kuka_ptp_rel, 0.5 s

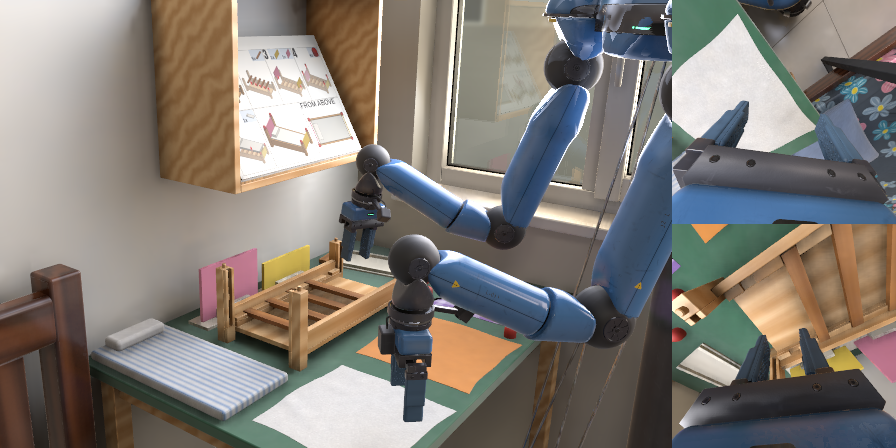R joints 16 11 110 -3 -112 43, 492 -345 865, 13 -8 -99, 86 50 7, 42. L joints 0 10 104 0 -115 0, 486 219 831, 0 0 -100, 0 100 0, 94. Torso joints 641. Base. Camera 706 1154 1399, -11 -95 -29, -99 10 2

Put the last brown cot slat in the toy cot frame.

R: PTP_REL {A1 6.56, A2 -3.90, A3 10.02, A4 -1.74, A5 -0.44, A6 10.08}
